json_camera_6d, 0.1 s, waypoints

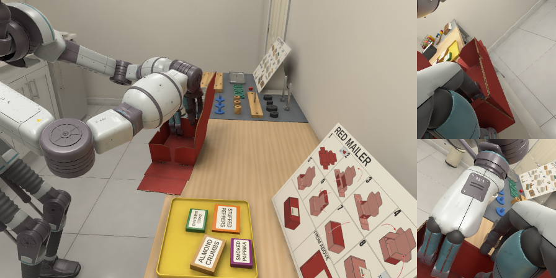R -58 -84 1220, 5 85 52, 22 -52 83, 29, tips 21 33 153, 30 84 155, 6 81 153. L -127 -42 1280, 11 92 37, 12 -38 92, 16, tips 22 -42 152, 30 -78 154, 6 -79 153. Base. Camera 1460, 3 -88 -47
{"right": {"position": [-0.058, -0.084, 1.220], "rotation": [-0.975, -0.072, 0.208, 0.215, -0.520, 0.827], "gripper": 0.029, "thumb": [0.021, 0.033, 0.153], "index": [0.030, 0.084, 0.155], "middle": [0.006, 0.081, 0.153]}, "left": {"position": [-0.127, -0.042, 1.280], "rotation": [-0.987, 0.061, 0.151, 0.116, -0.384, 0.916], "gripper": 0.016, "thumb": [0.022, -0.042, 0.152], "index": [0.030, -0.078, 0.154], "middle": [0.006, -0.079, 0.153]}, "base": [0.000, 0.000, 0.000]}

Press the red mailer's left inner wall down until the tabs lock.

{"right": {"position": [-0.058, -0.071, 1.223], "rotation": [-0.976, -0.072, 0.206, 0.214, -0.497, 0.841], "gripper": 0.026, "thumb": [0.022, 0.032, 0.153], "index": [0.030, 0.074, 0.153], "middle": [0.006, 0.087, 0.156]}, "left": {"position": [-0.124, -0.044, 1.280], "rotation": [-0.989, 0.057, 0.138, 0.106, -0.381, 0.918], "gripper": 0.002, "thumb": [0.024, -0.061, 0.146], "index": [0.030, -0.063, 0.149], "middle": [0.007, -0.072, 0.151]}, "base": [0.000, 0.000, 0.000]}
